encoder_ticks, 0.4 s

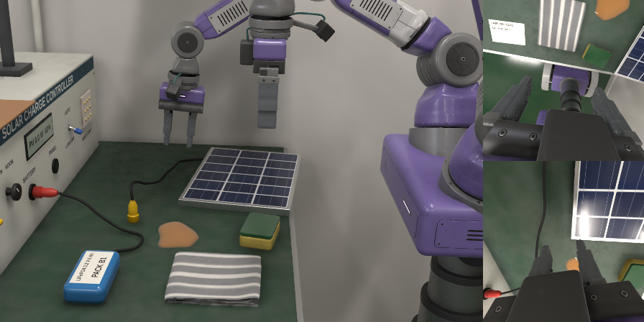R joints -7 54 -12 70 -13 52 93, 600 -179 143, 10 0 -99, -99 -7 -10, 39. L joints -16 16 0 106 -21 65 26, 410 129 307, 0 0 -100, 0 -100 0, 94. Torso joints 235. Camera 422 1091 592, 3 -93 -36, -100 -4 2
1967,2658,1912,2847,1900,2635,3106,39,1864,2234,2046,3256,1805,2785,2349,94,235

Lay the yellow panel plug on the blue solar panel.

1986,2819,1871,2614,1972,2678,3299,36,1864,2234,2046,3256,1805,2785,2349,94,235
